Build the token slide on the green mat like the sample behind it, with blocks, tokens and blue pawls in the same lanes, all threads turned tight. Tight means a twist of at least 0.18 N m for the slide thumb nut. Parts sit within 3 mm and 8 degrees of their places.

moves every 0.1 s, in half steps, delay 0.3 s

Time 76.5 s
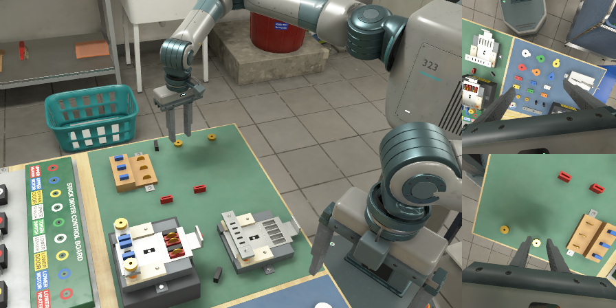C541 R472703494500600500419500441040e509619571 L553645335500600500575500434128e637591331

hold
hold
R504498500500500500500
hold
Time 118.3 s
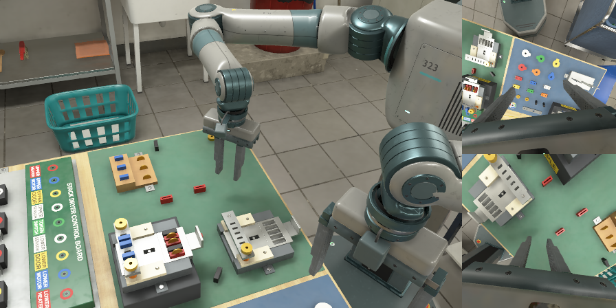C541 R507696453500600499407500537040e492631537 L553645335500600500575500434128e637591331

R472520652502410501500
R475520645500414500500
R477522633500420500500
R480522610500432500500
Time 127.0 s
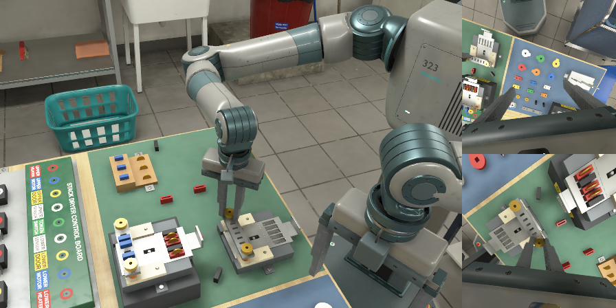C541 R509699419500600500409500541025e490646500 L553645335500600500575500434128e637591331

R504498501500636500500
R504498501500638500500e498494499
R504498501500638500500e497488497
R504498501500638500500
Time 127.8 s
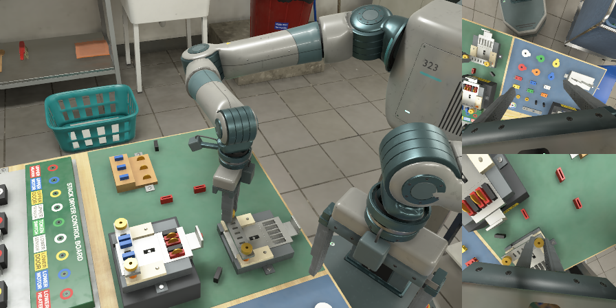C541 R509699419500600500542500591025e489645500 L553645335500600500575500434128e637591331

hold
hold
hold
hold
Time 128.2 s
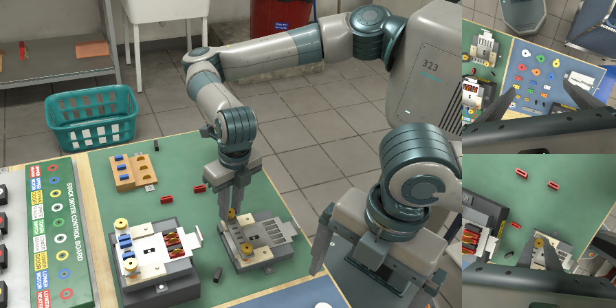C541 R509699419500600500580500560025e490647500 L553645335500600500575500434128e637591331

R504498501500484500510
R504498501500464500509
R504498500500426500500
R503498499500394500500
R503498499500370500500
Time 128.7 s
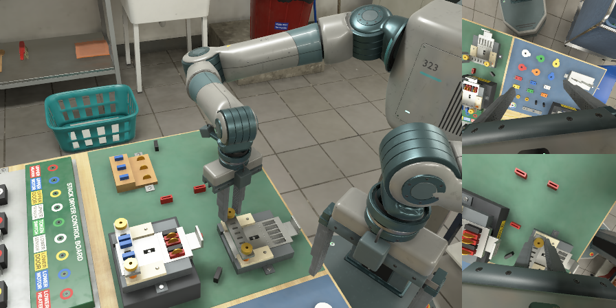C541 R509699419500600500578500562035e490647500 L553645335500600500575500434128e637591331

R502496501499362502500
R502496501499358502500e495482502
R502498501500358500500
R502498501500358500500
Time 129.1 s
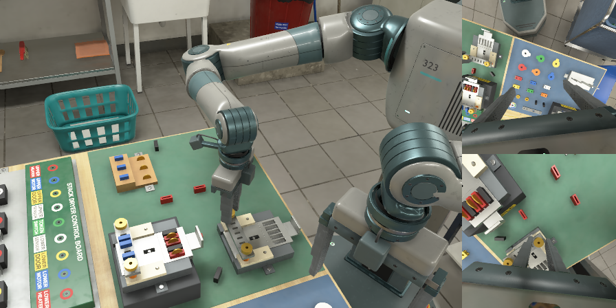C541 R509699419500600500530500595034e489646500 L553645335500600500575500434128e637591331

R503498499500358500500
R503498499500358500500
R502496501500358500500
R502496501500358500500e496482499
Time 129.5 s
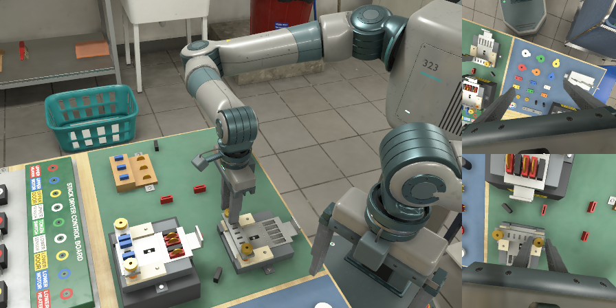C541 R509699419500600500451500587034e489643501 L553645335500600500575500434128e637591331

R504498501500358500500
R504498501500358500500
R502498501500360500500
R502498501500360500500
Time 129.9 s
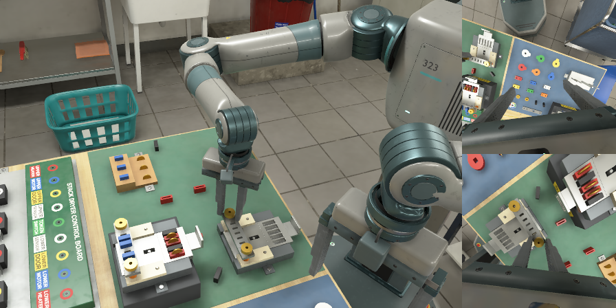C541 R509699419500600500403500524034e488641501 L553645335500600500575500434128e637591331

R502498501500358500500
R502498501500358500500
R502496501500358500500
R502498501502358501500e497486497
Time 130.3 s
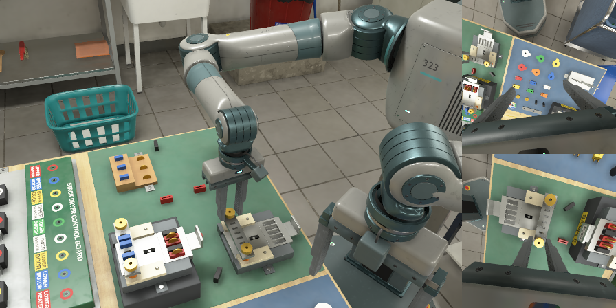C541 R509699419500600500416500446034e488638501 L553645335500600500575500434128e637591331

R504498500502358501500
R504498500500358500500
R504498500500358500500
R502496501500358500500
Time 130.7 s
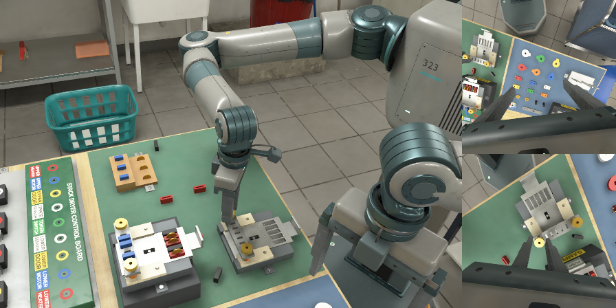C541 R509699419500600500482500402034e487637501 L553645335500600500575500434128e637591331

R502496501500358500500
R502498501500358500500
R502498501500366500500e498486493
R502498501499404502500
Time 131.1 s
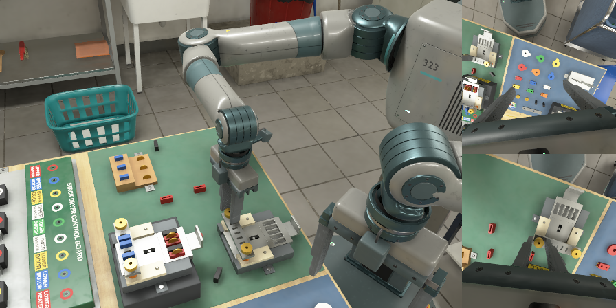C541 R509699419500600500560500420034e487635501 L553645335500600500575500434128e637591331

R503496499499448502500
R504498501
hold
hold
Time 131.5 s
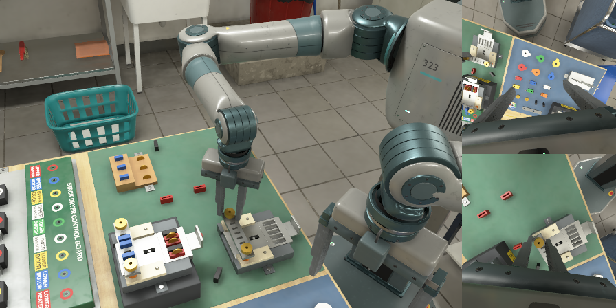C541 R509699419500600500597500476034e487633501 L553645335500600500575500434128e637591331

hold
R503498499500520500466
R503498499500544500500
R503498499500580500500
R502498501500610500500
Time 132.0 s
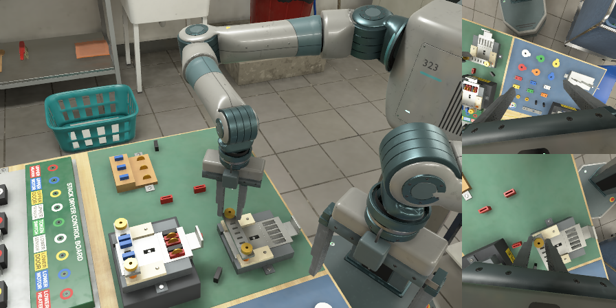C541 R509699419500600500598500480034e487632501 L553645335500600500575500434128e637591331

R502498501500630500500
R502498501500638500500
R502498501500640500500
R502498501500640500500
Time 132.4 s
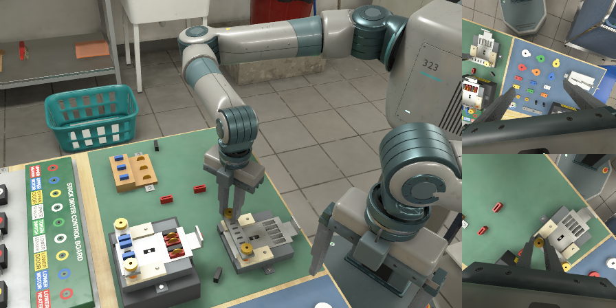C541 R509699419500600500579500438025e487633501 L553645335500600500575500434128e637591331

R502498501500640500500e501508496
R502498501500640500500
R502498501500642500500
R502498501499642502500
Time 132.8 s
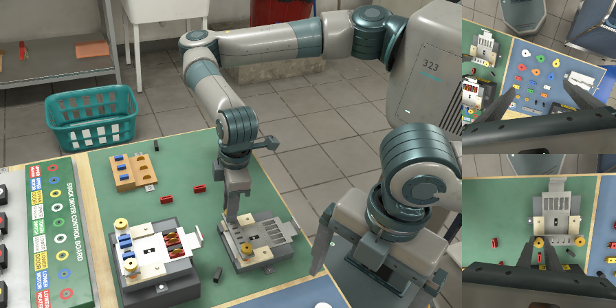C541 R509699419500600500510500401025e487636501 L553645335500600500575500434128e637591331

R502498501499642502500
R501498503499640502500
R503498503498640499500e502510501
R503498503499640502500
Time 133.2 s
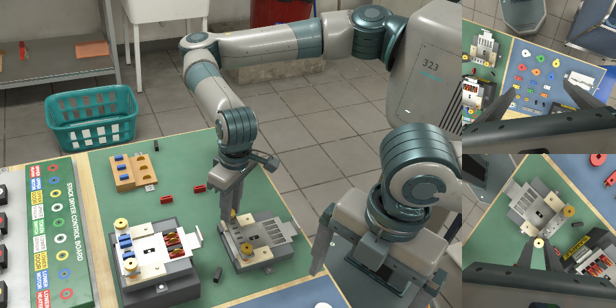C541 R509699419500600500435500424025e488637501 L553645335500600500575500434128e637591331

R503498503499642502500
R503498503500640500500
R503498503500640500500
R504496501500640500500
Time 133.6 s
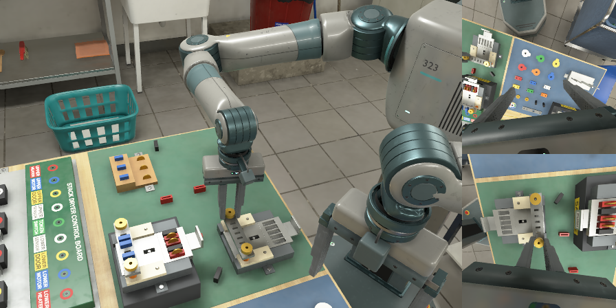C541 R509699419500600500400500495025e488639501 L553645335500600500575500434128e637591331

R504496501500642500500
R504496501500642500500e502510494
R504496501500640500500
R504496501500640500500
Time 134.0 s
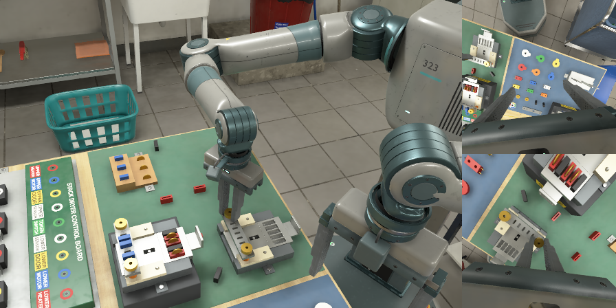C541 R509699419500600500427500569025e488641501 L553645335500600500575500434128e637591331

R504496501500640500500
R504496501500642500500
R504496501500640500500
R504496501500634500500
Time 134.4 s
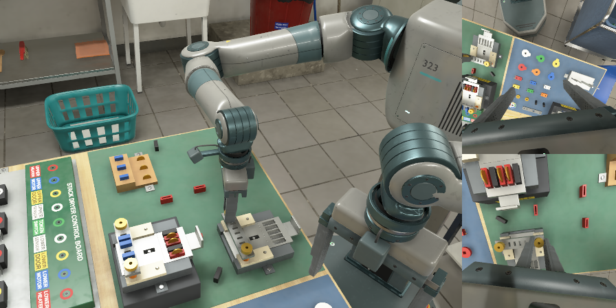C541 R509699419500600500500500600025e489643501 L553645335500600500575500434128e637591331

R504496501500596500500
hold
R504496501500518500500
hold
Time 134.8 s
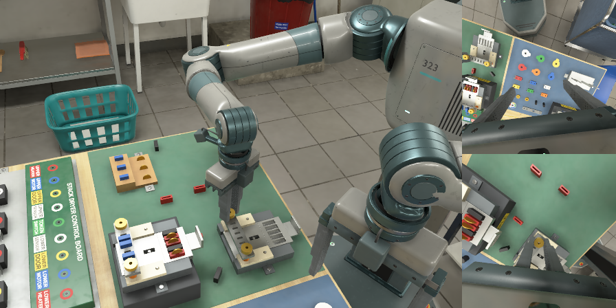C541 R509699419500600500571500570025e490647500 L553645335500600500575500434128e637591331

hold
hold
R504496500500484500510
R504496500500464500500
R504496500500428500500e496486499
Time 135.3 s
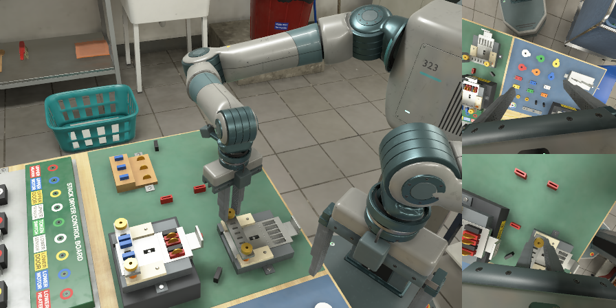C541 R509699419500600500580500560025e490647500 L553645335500600500575500434128e637591331

R502498501500396500500
R502498501500372500500
R502498501500364500500
R504498501500360500500
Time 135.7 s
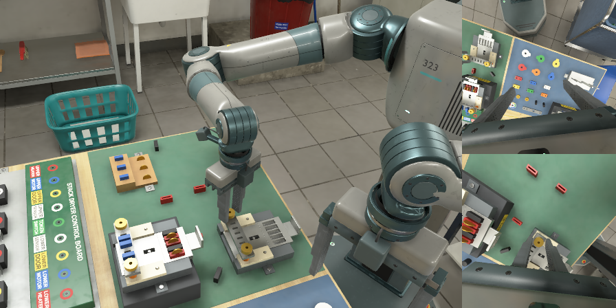C541 R509699419500600500563500578035e490647500 L553645335500600500575500434128e637591331

R502498501500360500500
R502498501500360500500
R503498499500360500500
R503498499500360500500
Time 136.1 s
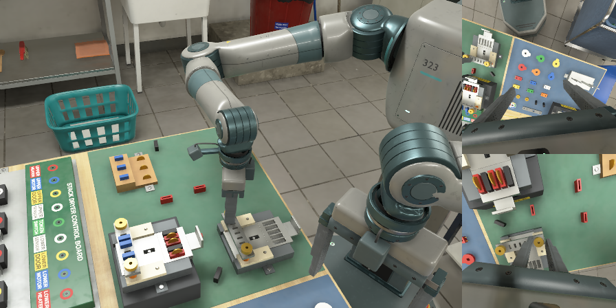C541 R509699419500600500490500600035e489644500 L553645335500600500575500434128e637591331

R503496499500360500500e496484500
R502498501500360500500
R504496501500360500500
R504498501500360500500
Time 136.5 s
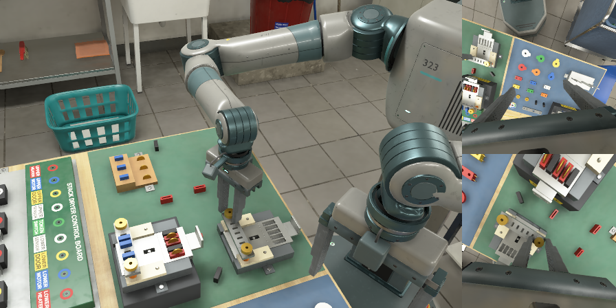C541 R509699419500600500428500569035e489642500 L553645335500600500575500434128e637591331

R502496501500360500500
R502498501500360500500
R502498501500360500500
R502498501500360500500e497484497
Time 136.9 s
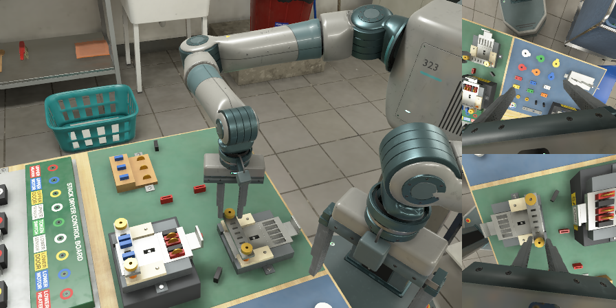C541 R509699419500600500401500486035e488639501 L553645335500600500575500434128e637591331

R502498501500360500500
R502498501500360500500
R504498501500360500500
R504498500500360500500
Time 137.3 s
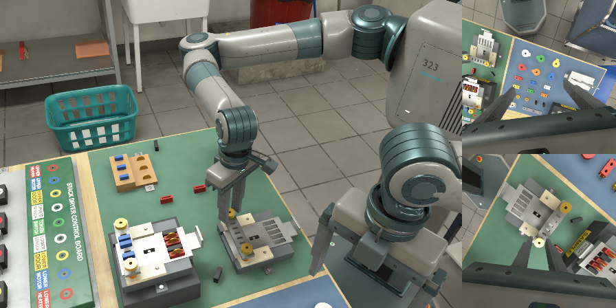C541 R509699419500600500442500419035e488638501 L553645335500600500575500434128e637591331

R504496500502360501500
R503496499502360501500
R502496501500360500500
R502498501500360500500e498490499
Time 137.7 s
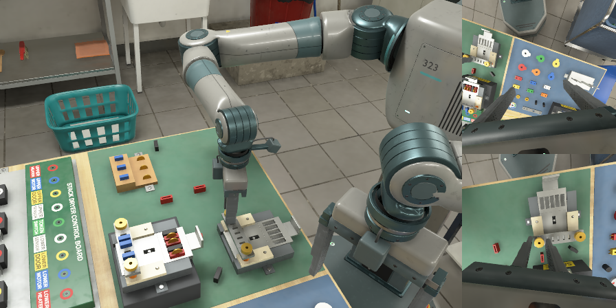C541 R509699419500600500518500402035e487635501 L553645335500600500575500434128e637591331

R501498503500368500500
R502498501499406502500
R503498499500448500500
hold
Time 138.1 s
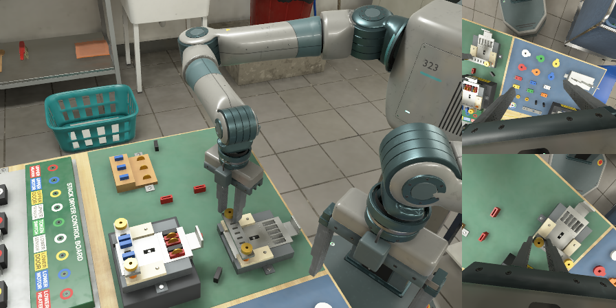C541 R509699419500600500578500437035e487634501 L553645335500600500575500434128e637591331

hold
hold
hold
R504498501499520502465
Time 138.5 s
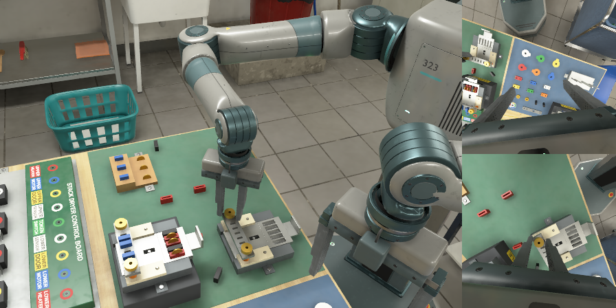C541 R509699419500600500597500475035e487633501 L553645335500600500575500434128e637591331

R504498501499544502500
R502498501500580500500
R504498501500610500500
R502498501500628500500e501504492
R502498501500636500500
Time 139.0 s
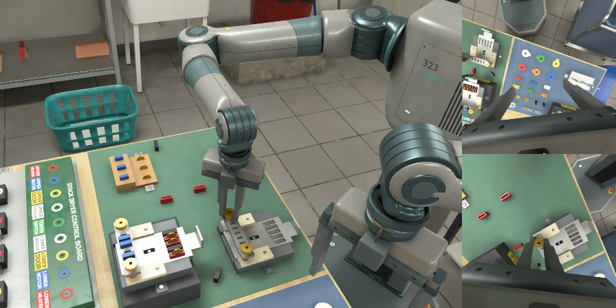C541 R509699419500600500594500466024e487633501 L553645335500600500575500434128e637591331

R502498501500638500500
R502498501500640500500
R502498501500640500500
R502498501500640500500
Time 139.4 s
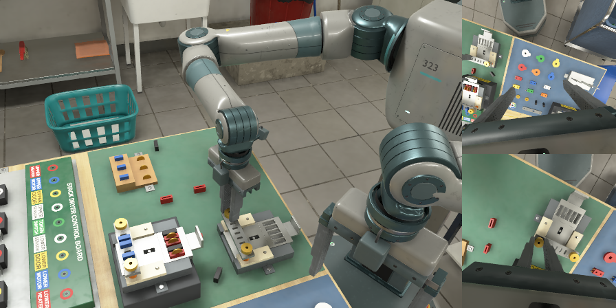C541 R509699419500600500553500415023e487634501 L553645335500600500575500434128e637591331

R502496501500640500500
R502496501500640500500
R504496501500640500500
R504496501500640500500e501506496
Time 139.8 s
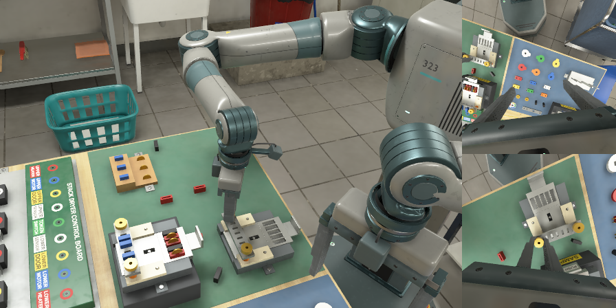C541 R509699419500600500475500403023e487636501 L553645335500600500575500434128e637591331

R504496501500640500500
R504496501500640500500
R504496501500638500500
R504496501499638502500
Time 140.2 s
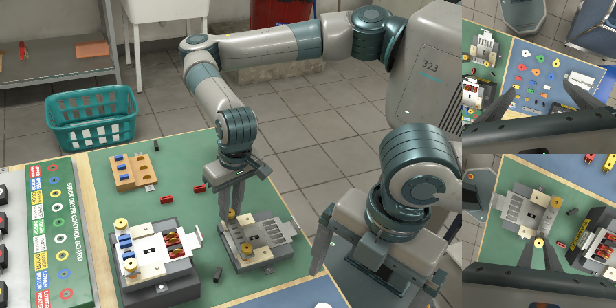C541 R509699419500600500413500451023e488638501 L553645335500600500575500434128e637591331

R504496501499638502500
R504496501499634502500
R504496501500610500500
R504496501500582500500
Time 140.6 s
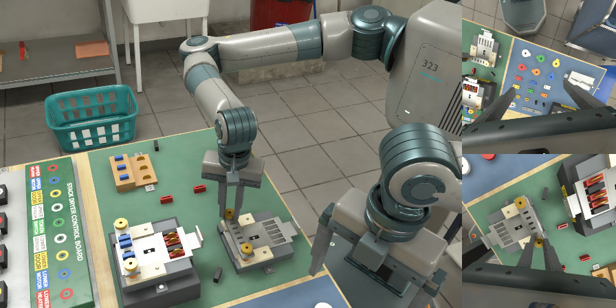C541 R509699419500600500404500528023e488640501 L553645335500600500575500434128e637591331

R504496501500560500500
R504496501500550500500
R504496501500546500500
R504496501500550500500
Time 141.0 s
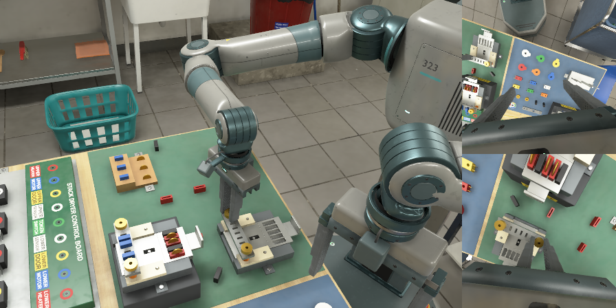C541 R509699419500600500442500582023e489642501 L553645335500600500575500434128e637591331

R504496501500576500500e501504498
R504496501500604500500
R504496501500626500500
R504496501500636500500
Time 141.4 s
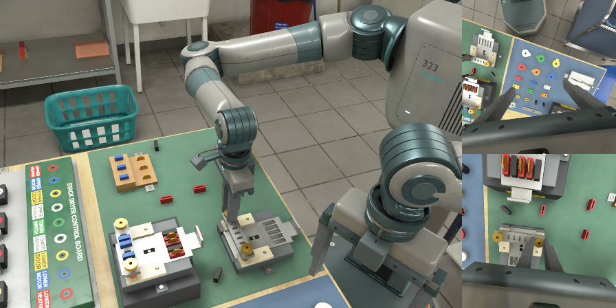C541 R509699419500600500468500595023e489643501 L553645335500600500575500434128e637591331

R504496501500638500500
R504496501500632500500
R504496501500594500500
R504496501500552500500
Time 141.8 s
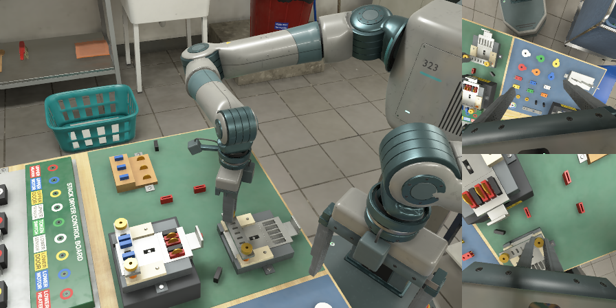C541 R509699419500600500532500595023e489645500 L553645335500600500575500434128e637591331

hold
hold
hold
hold
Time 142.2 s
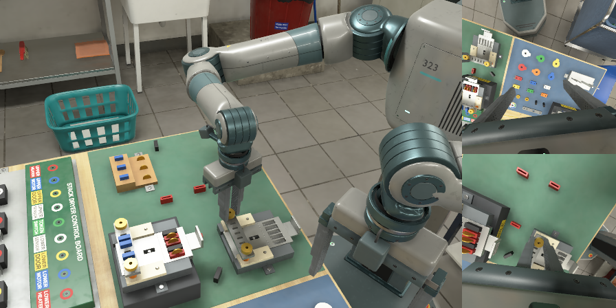C541 R509699419500600500580500560023e490647500 L553645335500600500575500434128e637591331

R504496501500484500511
R504496501500464500500
R504496501500428500500e496486499
R503498499500398500500
R503498499500376500500
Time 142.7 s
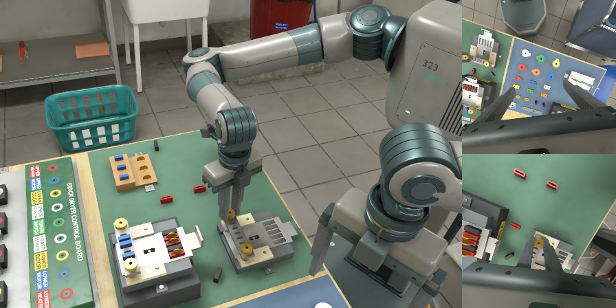C541 R509699419500600500580500560031e490647500 L553645335500600500575500434128e637591331

R503498499500366500500
R502498501500364500500
R502498501500362500500
R502496501500364500500
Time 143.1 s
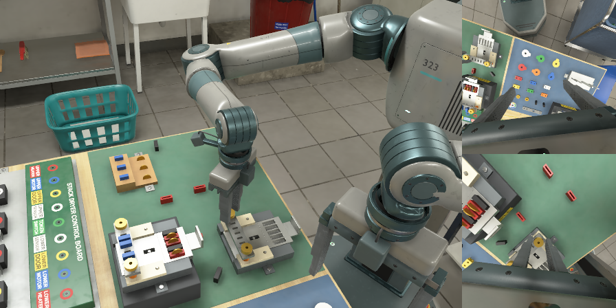C541 R509699419500600500541500591034e489645500 L553645335500600500575500434128e637591331

R502498501500364500500
R504498500500364500500e495484502
R504498500498362499500
R504496501500362500500
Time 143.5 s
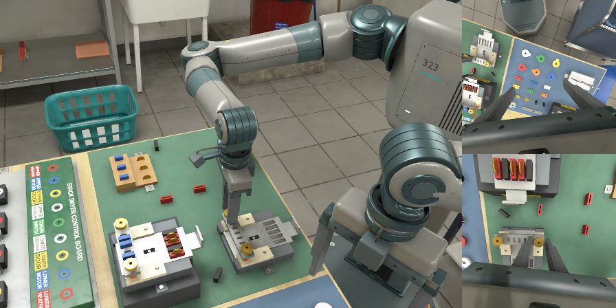C541 R509699419500600501465499594034e489643500 L553645335500600500575500434128e637591331

R502496501500362500500
R502498501500364500500
R502498501500364500500
R502498501500364500500
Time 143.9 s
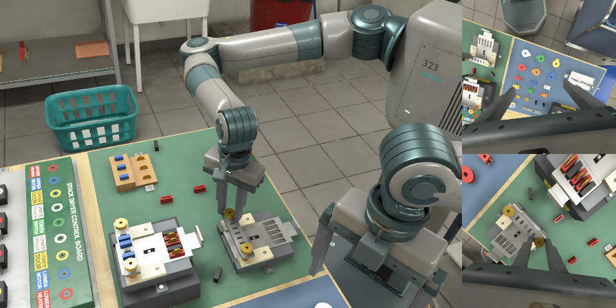C541 R509699419500600500409500541034e488640501 L553645335500600500575500434128e637591331

R502498501500364500500
R502498501500362500500e497484497
R502498501500362500500
R502496501500362500500
